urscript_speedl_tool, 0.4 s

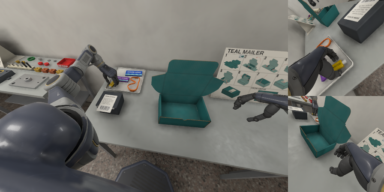R 420 372 226, -27 96 -3, -42 -9 90, 46, tips 15 16 124, 21 77 125, 4 77 125, -12 77 122, -28 80 109. L -231 501 548, 0 100 0, -94 0 35, 38, tips 15 -21 124, 23 -73 125, 6 -73 125, -10 -40 66, -22 -39 60. Base. Head 27 49. Camera 523, 0 76 65, 100 0 0

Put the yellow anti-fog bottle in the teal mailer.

speedl(in_tool([0.000, 0.000, 0.000, 0.00, 0.00, 0.00]), a=5) # right
rq_move(132) # right
set_thumb([0.000, 0.000, 0.000]) # right
set_index([0.000, 0.000, 0.000]) # right
set_middle([0.000, 0.000, 0.000]) # right
set_ring([0.000, 0.000, 0.000]) # right
set_little([0.000, 0.000, 0.000]) # right
speedl(in_tool([0.001, 0.004, -0.008, 0.00, 0.00, 0.00]), a=5) # left
rq_move(225) # left
set_thumb([0.000, -0.021, 0.000]) # left
set_index([0.001, 0.023, 0.000]) # left
set_middle([0.000, 0.018, 0.000]) # left
set_ring([0.000, 0.000, 0.000]) # left
set_little([0.000, 0.000, 0.000]) # left
set_base([0.000, 0.000, 0.000])
set_head([0.00, 0.00])
